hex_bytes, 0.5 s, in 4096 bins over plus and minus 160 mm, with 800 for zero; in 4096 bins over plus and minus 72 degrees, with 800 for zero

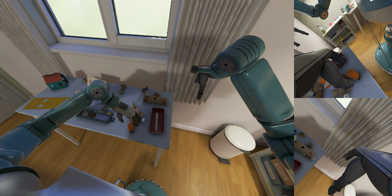R 238 300 344, 0 100 0, 29 0 96, 96, tips 15 -12 123, 21 106 124, 4 106 125. L -90 451 255, 0 100 0, -99 0 16, 62, tips 15 -8 124, 24 -86 125, 7 -86 125. Base. Camera 547, 0 73 69, 100 0 0

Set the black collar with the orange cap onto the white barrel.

8008008008008008000008008008008008008008008008008098088AF7F48068087138037A980480683F805800844800800800800
